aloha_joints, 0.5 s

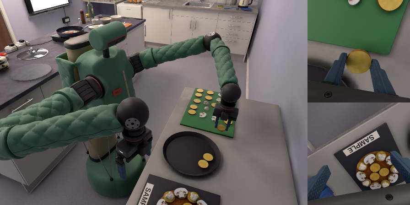R joints 136 71 -113 107 -70 105 -139, 643 -492 223, 0 0 -100, 8 100 0, 110. L joints 113 27 -108 95 110 -82 -17, 794 27 64, 0 1 -100, 99 17 0, 43. Torso joints 485. Camera 921 -825 775, -44 69 -58, 84 54 1
[1.976, 0.471, -1.886, 1.663, 1.912, -1.423, -0.295, 0.39, 2.372, 1.239, -1.975, 1.875, -1.228, 1.836, -2.428, 1.00, 0.485]

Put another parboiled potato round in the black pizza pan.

[1.955, 0.300, -1.864, 1.610, 1.927, -1.388, -0.198, 0.36, 2.374, 1.237, -1.974, 1.876, -1.227, 1.837, -2.424, 1.00, 0.484]
